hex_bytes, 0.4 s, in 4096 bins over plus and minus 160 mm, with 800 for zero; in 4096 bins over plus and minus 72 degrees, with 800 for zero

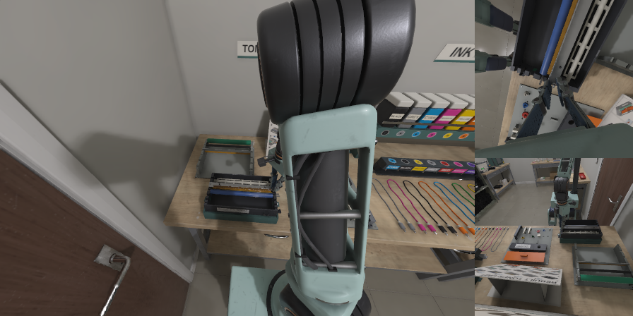R 161 556 396, 0 100 0, -51 0 86, 15. Base. Camera 1561, 0 70 71, 100 0 0

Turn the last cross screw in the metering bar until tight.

8047FC7677FC802544E33800800800
